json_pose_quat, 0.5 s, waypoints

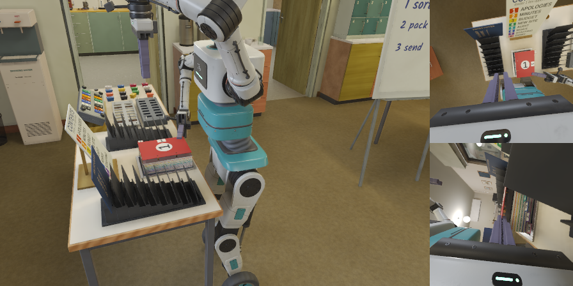R 217 -104 882, 27 96 -1, 1 -1 -100, 1. L 361 146 1267, 0 0 -100, 6 -100 0, 14. Base. Camera 425 1107 1540, -26 -83 -49, -96 29 3
{"right": {"position": [0.217, -0.104, 0.882], "rotation": [0.696, -0.704, 0.096, -0.100], "gripper": 0.001}, "left": {"position": [0.361, 0.146, 1.267], "rotation": [0.002, -1.000, -0.031, -0.002], "gripper": 0.014}, "base": [0.000, 0.000, 0.000]}

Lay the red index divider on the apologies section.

{"right": {"position": [0.216, -0.104, 0.879], "rotation": [0.674, -0.725, 0.091, -0.104], "gripper": 0.000}, "left": {"rotation": [0.002, -1.000, -0.031, -0.001]}}
